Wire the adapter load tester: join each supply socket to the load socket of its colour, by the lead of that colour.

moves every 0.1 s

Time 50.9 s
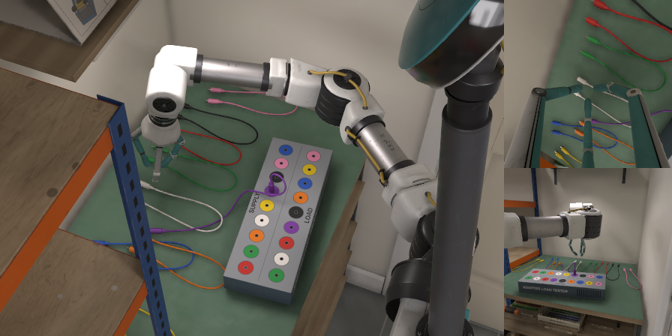C552 R435850522481598509587522455026t500481699i517509699m483510700e538787518

R484528502
R491516500
hold
hold
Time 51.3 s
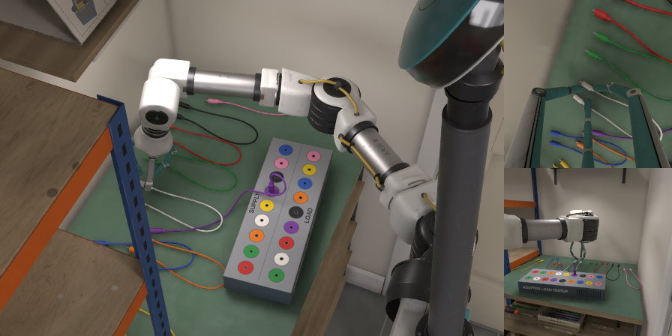C552 R431858523479597510587523456026t500481699i517509699m483510700e535791516

hold
hold
R500512499500498500500
R499524500500497500500
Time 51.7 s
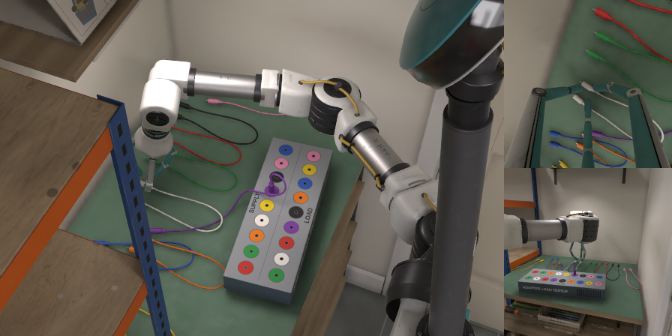C552 R430860523479597510587523457026t500481699i517509699m483510700e535791516

R499528500
R499521500501498500500
R498510500
R498507501501500500500
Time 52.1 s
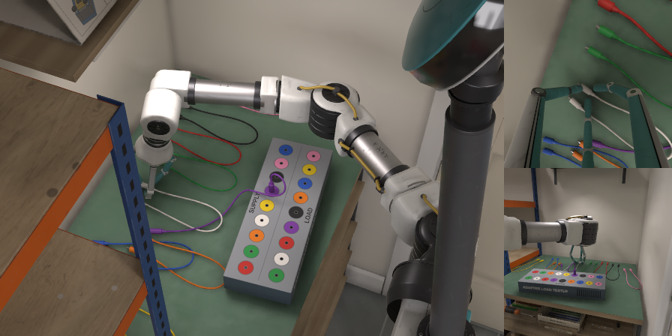C552 R429866523478597510588524459026t500481699i517509699m483510700e535794516

R497507503501500501500t500499501
R499506501501500502500
R501505500501500503500
R502505500502500503500t500498501i498499501m503499500
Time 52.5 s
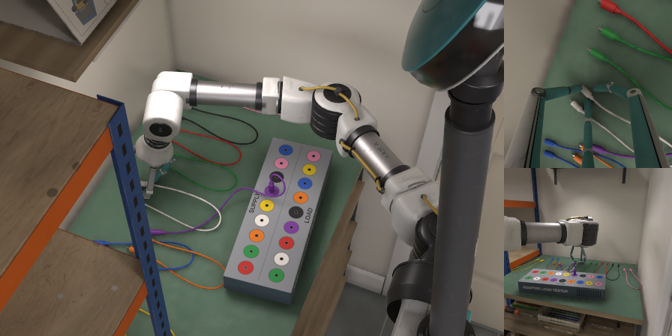C552 R428867523475596511587528460026t500480699i517509699m483510699e536795516

R501505501503500505500t500502500i497499500m504498499
R500505501504500507500t500506498i492496497m509495497
R499505501505500510500t500506498
R499504500505501511500
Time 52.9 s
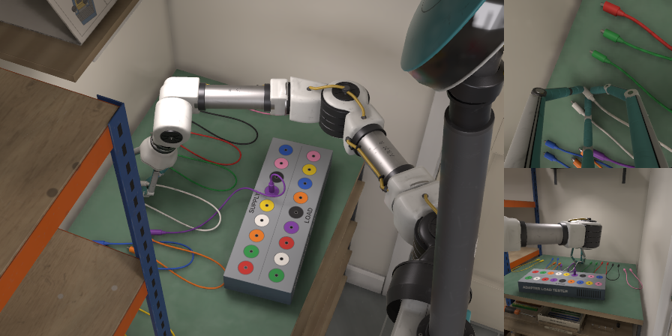C552 R427867524465592516584538461013t500484697i510506697m490506697e541796518

R500503500505501510500
R500501500504500509500
R500498499503500507500i498498499
R501493499502500505500t500504500i495497499m505497499
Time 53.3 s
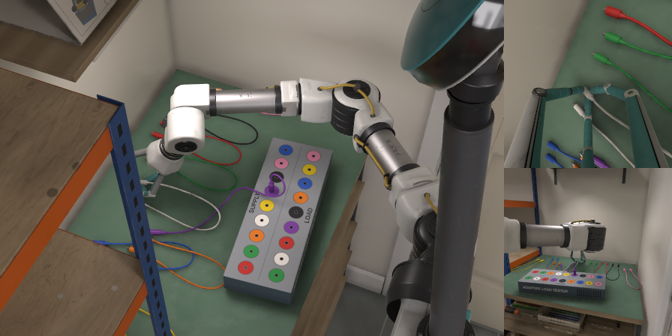C552 R427867525456588520579548463013t500485697i510506697m490506697e547797521

R501483498t500506499i493497498m506496498
R501475499501500501500t500507498i492496497m508495497
R500477498t500508498i491495497m510494497
R501487498t500507498
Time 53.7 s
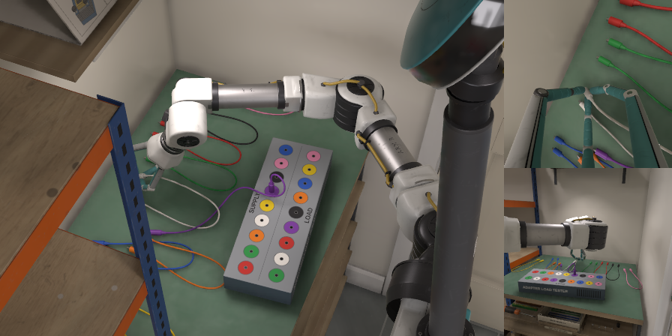C552 R427860525455587521579550463010t500487698i509505697m491505697e548795521

hold
hold
hold
R510491494t500509498i488494496m512493495
R520482489499500500500t500514495i482491492m519489491
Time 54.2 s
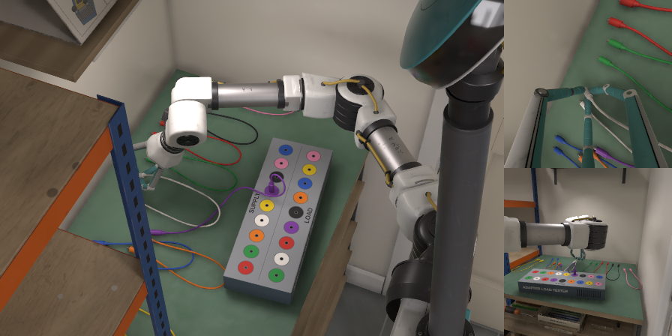C552 R427860524455587521579550463009t500487698i509505697m491505698e549794521

R535469482495503497500t500515495i481490492m520489491e523486507
R546460477491506494500t500515494i480489491m521488490e525482507
R551454474485511489500
R552453474480514486500
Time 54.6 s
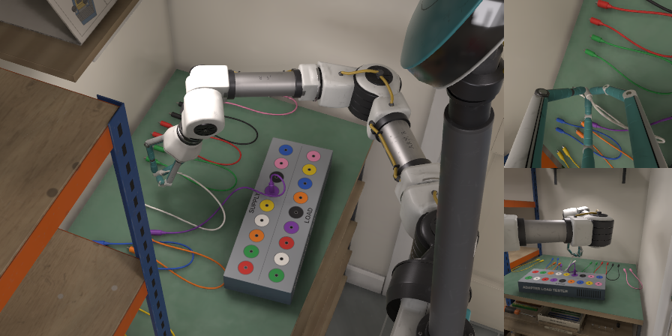C552 R441848517461591516578542454008t500488697i508505697m492505697e557789524

R552452475476517482500
R552453474475519480500
R554457473475520477500
R557463472477521475500
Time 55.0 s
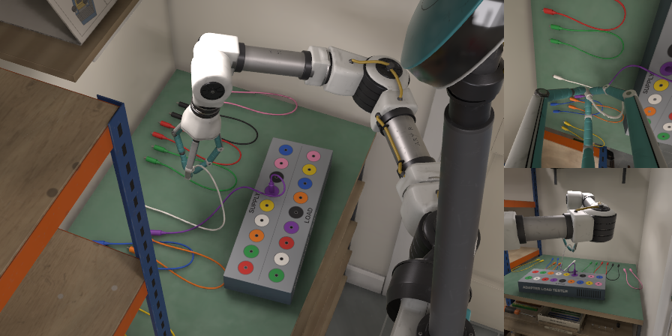C552 R461833508483598495571509430008t500488697i508505697m492505697e559784524

R560473471479520474500
R563484469481519475500e515500503
R563498469484517477500
R561512470487514480500
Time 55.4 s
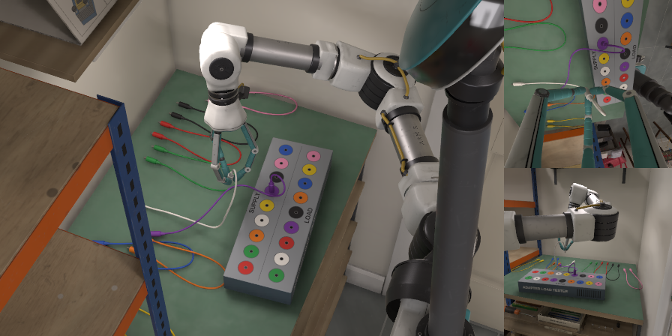C552 R484827496507596473551474418008t500488697i508505697m492505697e563783525

R548528476491509486500
R533539483
R517540490
R507532495
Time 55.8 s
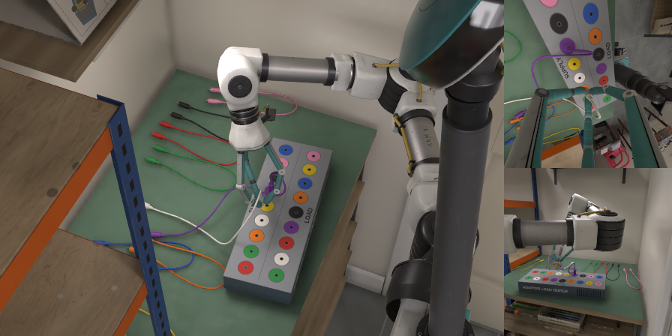C552 R498838489516592465540462417008t500488697i508505697m492505697e573788526

R502519497
hold
hold
R500499499i480490491
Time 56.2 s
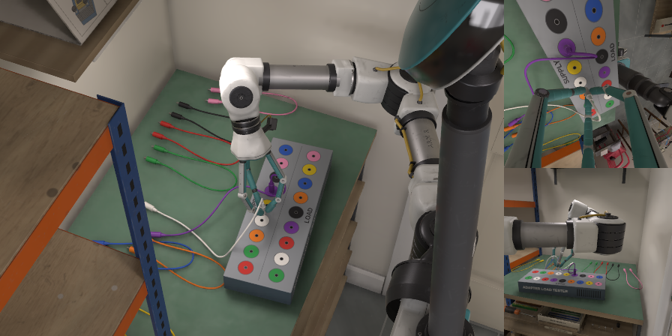C552 R498843489516592465540461417008t500488697i508505697m492505697e574790526

hold
hold
R500506500
R500513500501500501500
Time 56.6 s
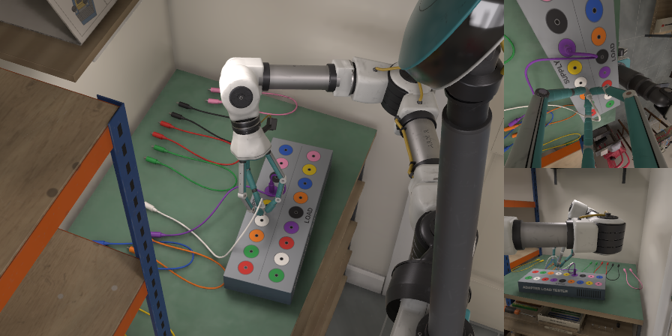C552 R498844489516592465540462417008t500488697i507505697m492505697e574790526

R500516500
R500514499501500501500
R500512499
R500511500
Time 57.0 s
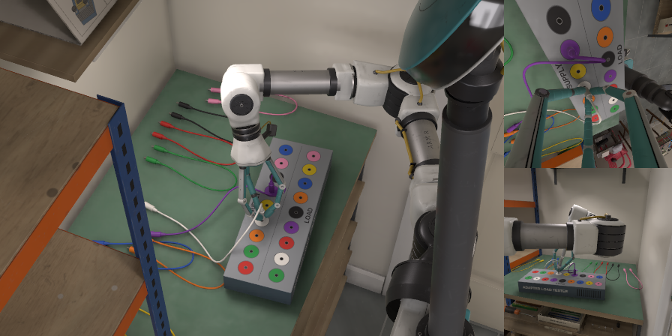C552 R498849490515593466541463417008t500489697i507506697m492506697e575791526

R500508500
hold
Rt500512496i480488490
hold
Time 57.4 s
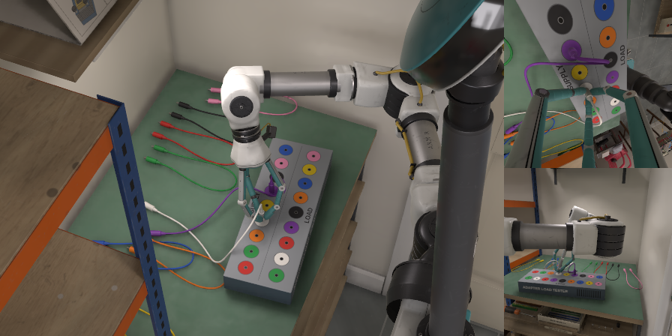C552 R497850490515593466541463417007t500490697i507507697m493507697e575792526

hold
hold
R501501499
R501499499t500507498i489492495m512492495
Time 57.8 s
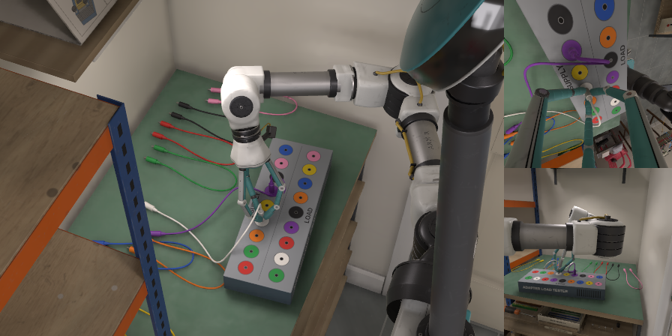C552 R497850490515593466541463417007t500489697i506506696m492506697e575792526

R501499498502500501500t500503500i496497499m504497499
R502498497505500502500t500500499i500501500m500501500
R502497496510500504500t500499499i501501500m499501500
R503495494514500506500t500498500i501501500m499501500
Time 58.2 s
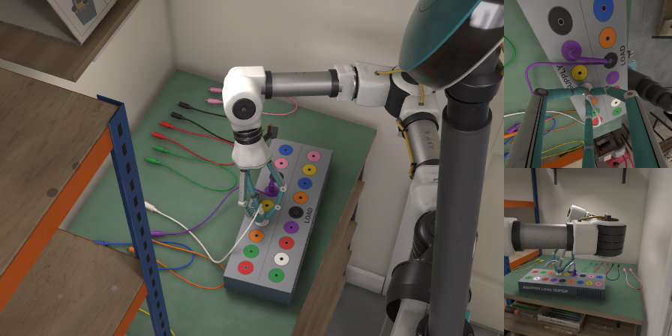C552 R498850490513595470542468415011t500487697i508508697m491508698e576791526

R503491493519500509500t500499500
R503488492522500510500e509488500
R503484493519500509500e504489499
R502483494514500506500e500490499
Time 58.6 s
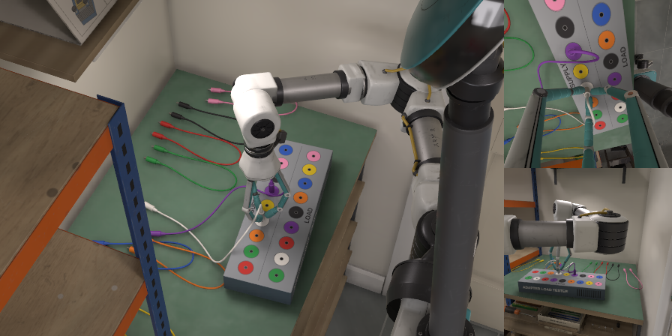C552 R498848490504600491544490411012t500486697i508508697m490508698e578788526

R501488496508500503500i502500500m498500500
Rt500499501i504501501m497501500
Rt500497502i505501502m496501501
Rt500496502i505501502m496501501
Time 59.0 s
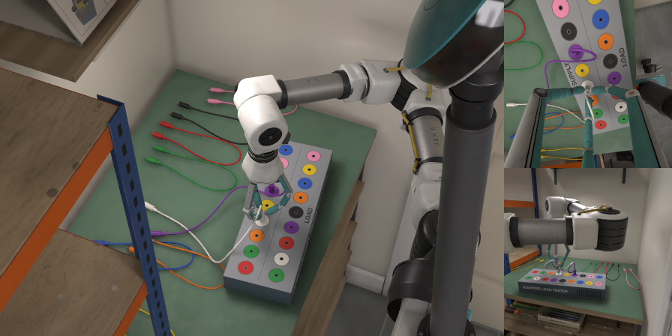C552 R498845489500600501544501410016t500486698i511508698m488508698e577786526

Ri504501501m497501501
Rt500498501m498501501
hold
Rt500502500i499499500m501499500
R500497499t500505500i497498500m504497500
R499496499t500505500
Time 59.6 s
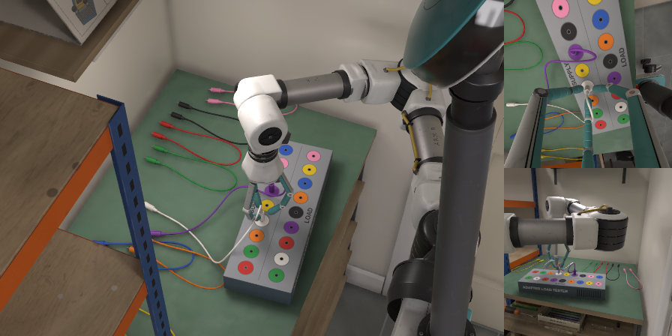C552 R498845489500600500544500410020t500484699i514509699m486508699e577786526

R498496498t500505500i497498500m504498500
Rt500505500i497498500m504498500
Rt500505500i497498500m504498500
Rt500505500i497498500m504497500
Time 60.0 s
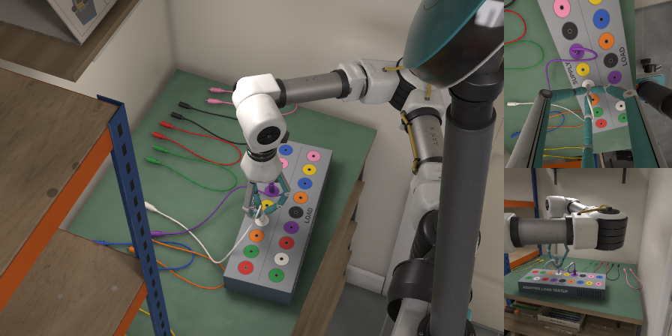C552 R497844489500600500544500410008t500491700i510506699m491505699e576786526

R501499499t500505500i497498500m504497500
Rt500501500i497498501m504497500
Ri497498501m500500499
Rt500506498i496497498m506496497
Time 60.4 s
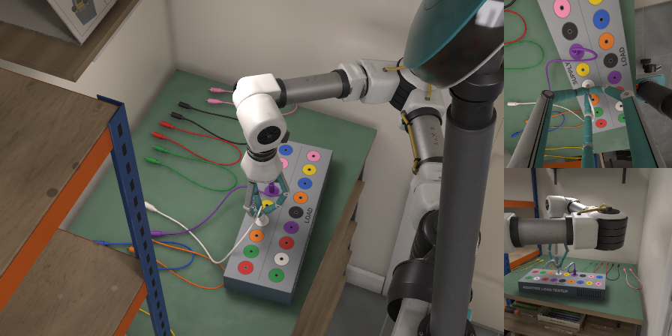C552 R497844489500600500544500410004t500493700i508505700m492504700e576786526

Rt500511496i491495495m511493495
Rm512493496
R500501500i491495496
R500504501
